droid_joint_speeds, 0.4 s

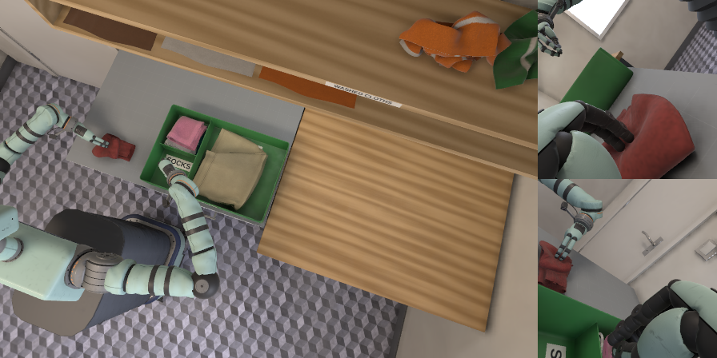R joints 25 87 -9 122 123 -50 -12, 457 -245 973, 17 26 -95, 52 80 31, 0, tips 9 36 103, 18 41 105, 3 42 106. L joints 40 43 -25 93 123 -89 -43, 484 137 806, 5 -27 -96, 15 95 -26, 53, tips 13 -7 105, 18 -72 105, 4 -72 105. Torso joints 191. Base. Camera 322 -680 2073, 19 7 -98, 34 -94 0

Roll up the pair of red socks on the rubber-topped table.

[0.00, 0.00, 0.00, 0.00, 0.00, 0.00, 0.00, 1.00, 0.000, 0.000, 0.000, 0.000, 0.000, 0.000, 0.000, 0.000, 0.000, -0.01, -0.01, 0.00, -0.01, -0.01, 0.00, -0.01, 0.34, 0.000, 0.000, 0.000, 0.000, -0.004, 0.000, 0.000, 0.002, 0.002, -0.001, 0.000, 0.000, 0.000]
